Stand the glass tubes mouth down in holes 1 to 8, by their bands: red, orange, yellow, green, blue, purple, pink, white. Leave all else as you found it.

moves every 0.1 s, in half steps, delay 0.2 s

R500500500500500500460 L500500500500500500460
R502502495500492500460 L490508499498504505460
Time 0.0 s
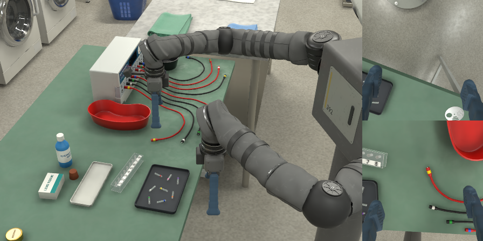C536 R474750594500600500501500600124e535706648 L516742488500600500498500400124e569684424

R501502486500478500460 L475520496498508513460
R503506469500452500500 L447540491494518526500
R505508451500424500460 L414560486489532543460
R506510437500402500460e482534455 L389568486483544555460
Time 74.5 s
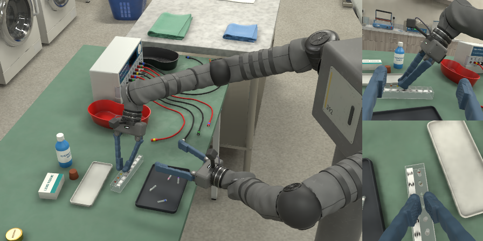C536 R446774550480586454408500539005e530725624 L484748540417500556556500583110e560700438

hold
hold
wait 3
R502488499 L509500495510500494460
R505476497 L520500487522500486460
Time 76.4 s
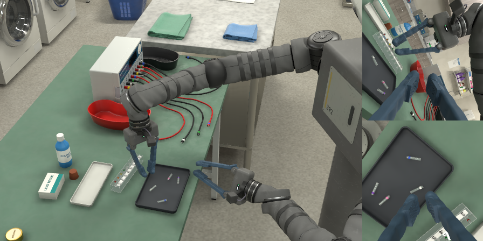C536 R472765533504600495435499424011e523713600 L507748524418500557528413541013e585717413

R564534451507374508500
R558540456502380503500
R545540466501400502500
R530536479500424500500
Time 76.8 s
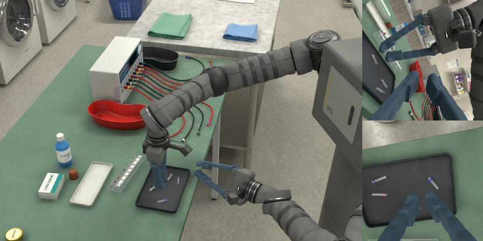C536 R481770526500600500491500400011e524719595 L507748524417500556528413541013e585717413

R515524489500454500500
R506512494
hold
hold
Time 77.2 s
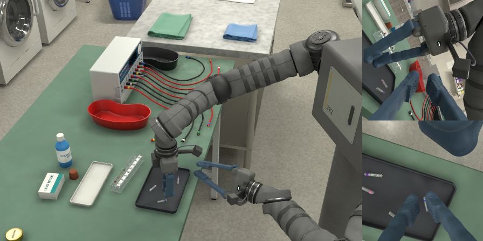C536 R485774523500600500525500403011e526724594 L507748524417500556528413541013e585717413

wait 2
R497506499
R495514498
R492526498e509520488
R489536497
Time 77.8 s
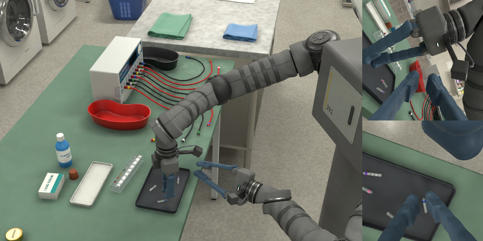C536 R484776523500600500526500403011e526725594 L507748524417500556528413541013e585717413

R492536498
R495530498500500500496
R497518499
R500512500
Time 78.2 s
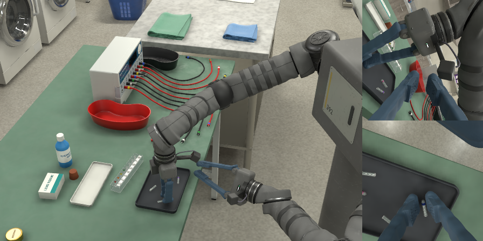C536 R483781522500600500525500403011e528728592 L507748524417500556528413541013e585717413

hold
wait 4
R501496502 L493500504
R501486502 L489500509
R499470503500506500500 L479500516
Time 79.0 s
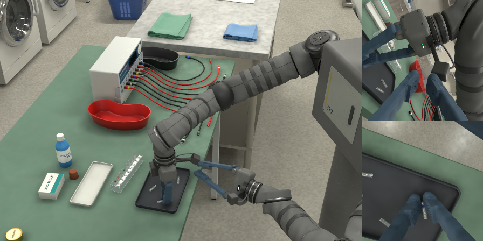C536 R483781522500600500526500403004e528729592 L507748524417500556528413541013e585717413

R496454505500518500500 L470500521
R491444512500544500500 L464500525e468498529
R485442518500570500500 L460500527e465496531
R483442523500592500500 L458500528
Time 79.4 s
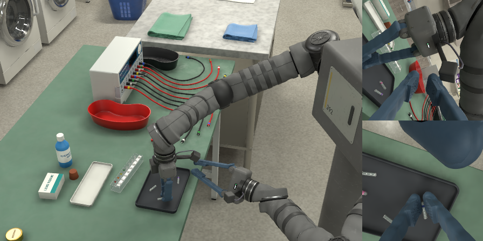C536 R483775523500600500516500401004e527725593 L503748527418500557528413541013e581717417

R482444526500606500500 L458500528
R481444527499612498500 L458500528
R480446530499616498500 L458500528
R480448530493616492500 L458500528
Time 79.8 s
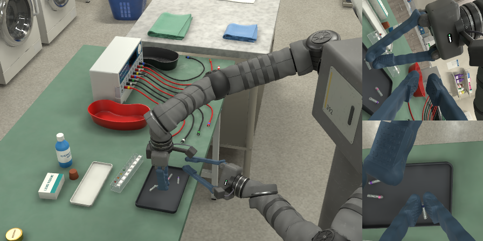C536 R480766527500600500463500407004e523716597 L496748532418500557529413541013e576717422

R480450530486618487500 L458500528
R478450531475616484500 L459498530
R478450531465616483500 L459500530
R477450529456616488500 L459500530e472496536
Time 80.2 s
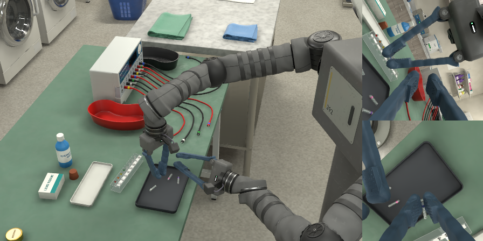C536 R477759531502600495418499443004e522708604 L490748536418500557528413541013e572718427

R475450530452616492500e525516619 L459500530e472494536
R475450530453614501500e534524623 L460500527
R477450529454610507500 L462500526
R487458521462590510500 L468500520
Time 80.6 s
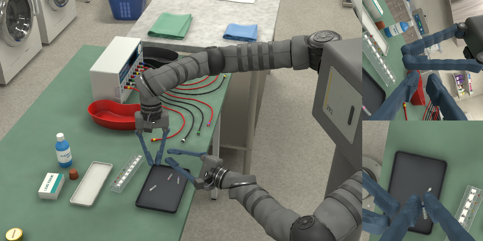C536 R473751536497596471400499505004e525709622 L483748540418500557529413541013e567717433

R497468511471568509500 L475500516
R502482503482540505500
R503492501490520503500
hold
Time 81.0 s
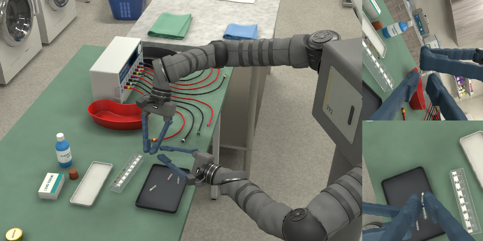C536 R471745539475588459414500552004e530711634 L478748544418500557528414541013e565717437

hold
hold
hold
L497500504
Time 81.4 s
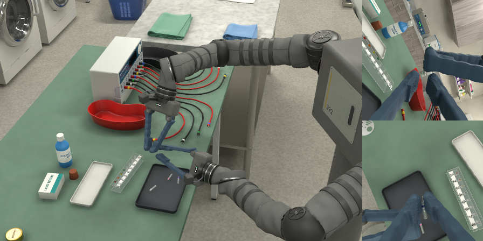C536 R471744539472586458417500556004e530712635 L478748544417500557528413541013e565717437

L492500507
L485500511
L480500513
L483500514
L486500512
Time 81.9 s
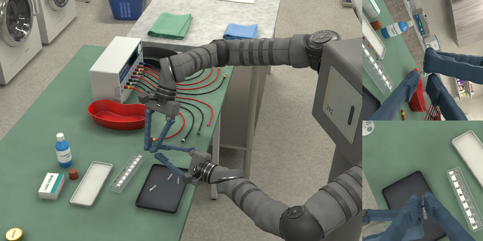C536 R471744539472586458417500556004e530712635 L475748546418500557528413541013e564717439

hold
hold
L498500501
L498500501500500500494
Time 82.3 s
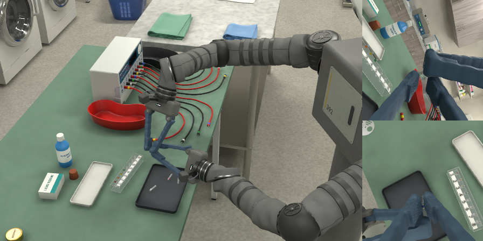C536 R471744539472586458417500556004e530712635 L474748547417500556528413541013e563718440

hold
hold
hold
hold
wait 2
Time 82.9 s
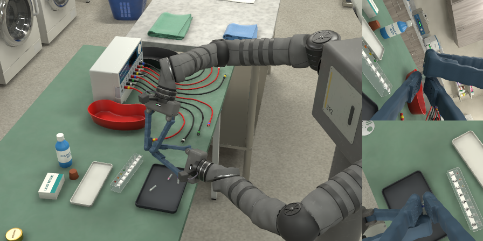C536 R471744539472586458417500556004e530712635 L474748547417500557528413541005e563718441

hold
R500500500500500500506
hold
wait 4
L499502498493500504500
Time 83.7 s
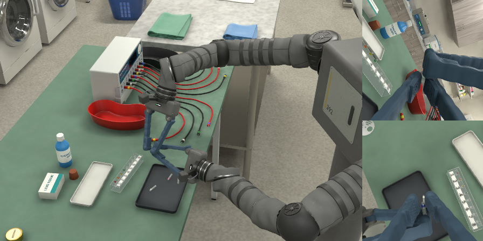C536 R471744539472586458417500556012e530712635 L474748547417500557528413541005e563718441

L499504498480500513500
L497508495457500531500e484466509
L492514490429500549500
L489514484407500563500
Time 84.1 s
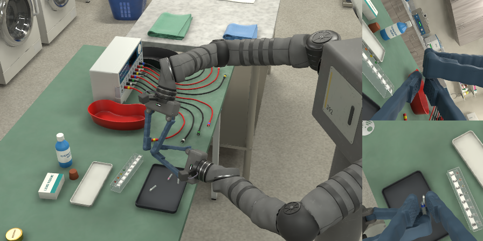C536 R471744539472586458417500556012e530712635 L474749547418500557534420549005e562716441

L486514478396500572500
L486510478405500567500e476432527
L488506482423500554500
R500500500500500500495 L490502487447500536500
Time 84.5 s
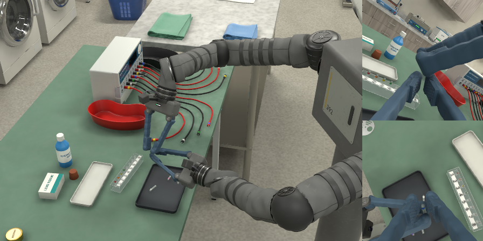C536 R471744539472586458417500556012e530712635 L472751544418500557554472579005e558706444

hold
hold
hold
L500500500498498501500
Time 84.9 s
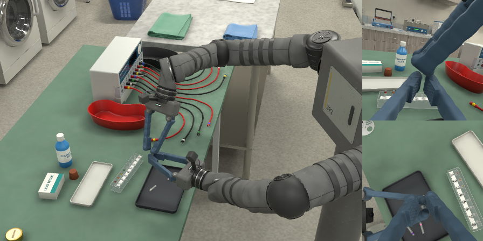C536 R471744539472586458417500556005e530712635 L471751542418500557557500582005e556701447

hold
L501500502500500500507
hold
hold
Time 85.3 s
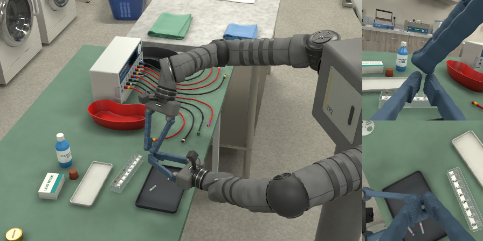C536 R471744539472586458417500556005e530712635 L471751542417500556556500583005e556701447

L500500500
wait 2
R496500505 L503500496
R485502511 L511500491
R467508523 L526498485
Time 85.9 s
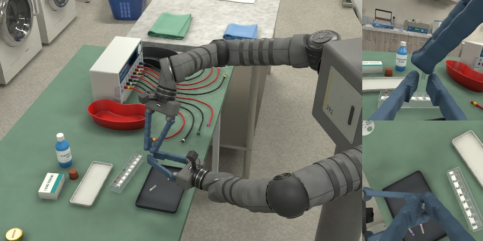C536 R471744539472586458417500556005e530712635 L471751542418500557557500582013e556701447

R447520536500496500500 L542498477
R434534546500492500500 L554494474500500500540
R430546551501488502500 L563488481500500500540
R431556548501486502500 L556482494500500500540e512486473
